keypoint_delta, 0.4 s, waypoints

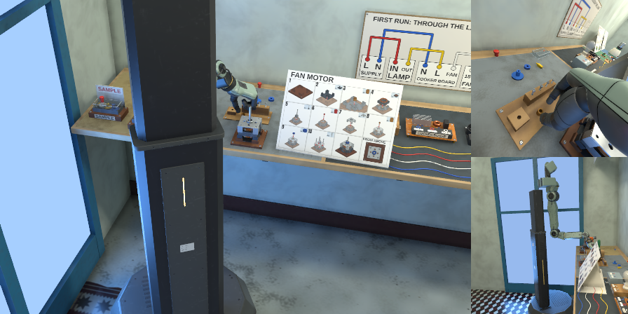R 46 1130 1921, -1 98 21, 98 -4 21, 13, tips 20 33 149, 21 78 150, 8 53 90, -13 48 80. Base. Camera 1183, 1 58 81, 100 -1 0

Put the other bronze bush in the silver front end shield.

R498510507504499502495499500t500500500i500500500m500500500r500500500 B500500500
